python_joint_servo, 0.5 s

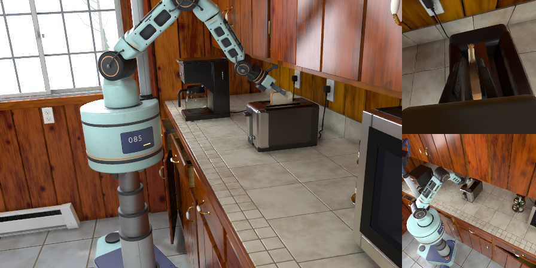R joints -37 46 26 107 11 -22 -31, 398 609 223, 34 72 -61, 91 -42 0, 26. Torso joints 328. Camera 1485 -565 546, -80 53 -30, 57 82 -5
arm.servo_j([-0.644, 0.804, 0.456, 1.859, 0.192, -0.377, -0.534])
arm.gripper.move(0.026)
torso.move(0.328)

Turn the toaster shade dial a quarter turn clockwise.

arm.servo_j([-0.621, 0.769, 0.470, 1.914, 0.185, -0.385, -0.523])
